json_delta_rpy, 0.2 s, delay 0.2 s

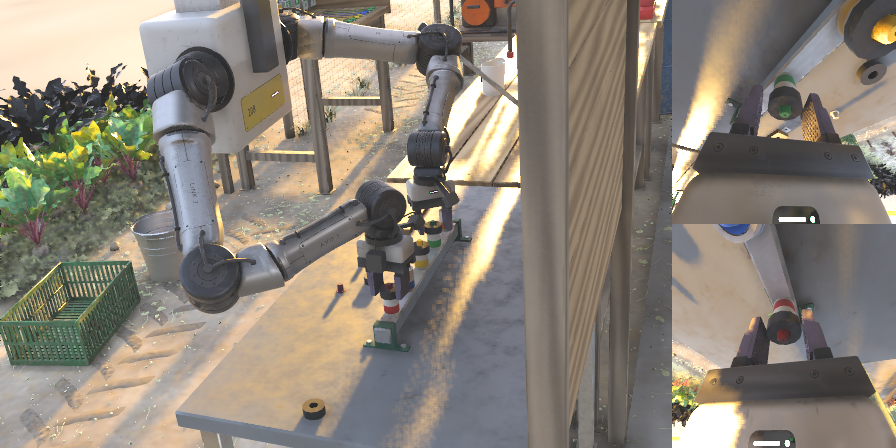R 417 -258 102, 0 0 -100, 98 -18 0, 42. L 433 28 102, 0 0 -100, -88 -47 0, 49. Camera 855 -1532 837, -35 85 -40, 94 33 -12

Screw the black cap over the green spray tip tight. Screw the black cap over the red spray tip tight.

{"right": {"rotation": {"roll": 0.0, "pitch": 0.0, "yaw": 4.2}, "grip": 0.54}, "left": {"rotation": {"roll": 0.0, "pitch": 0.0, "yaw": 4.2}, "grip": 0.54}}
